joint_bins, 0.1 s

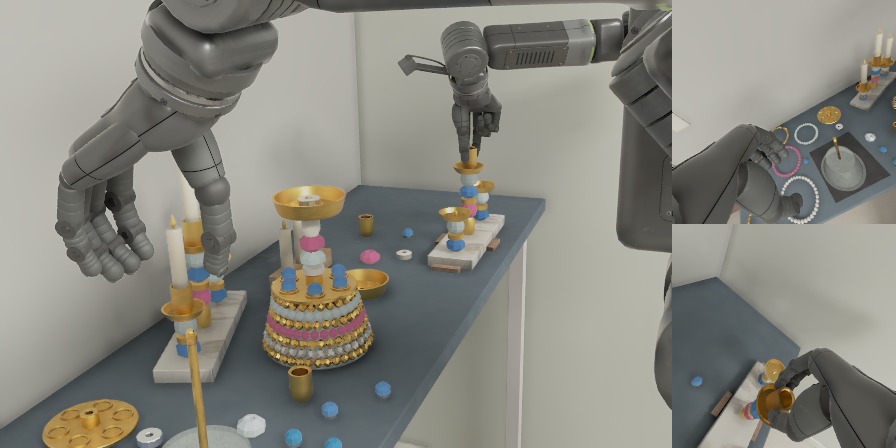R joints 49 77 -52 108 47 -104 110, 382 -521 177, 0 0 -100, 5 -100 0, 25, tips 15 25 125, 24 64 126, 6 66 126, -10 43 56, -22 42 51. L joints 48 117 -43 120 113 -50 13, 327 434 337, 0 -20 -98, -100 0 0, 47, tips 15 -16 124, 21 -78 126, 4 -78 125, -12 -78 122, -27 -80 109. Torso joints 364. Base. Camera 13 841 518, 40 -86 -32, -91 -41 -5

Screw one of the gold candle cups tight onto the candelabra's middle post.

121 144 127 136 130 163 100 73 128 126 128 128 129 128 128 129 128 128 128 128 128 128 128 128 128 128 128 128 128 128 127 128 128 128 128 128 128 128 128 128 128 128 128 128 128 128 128 128 128 128
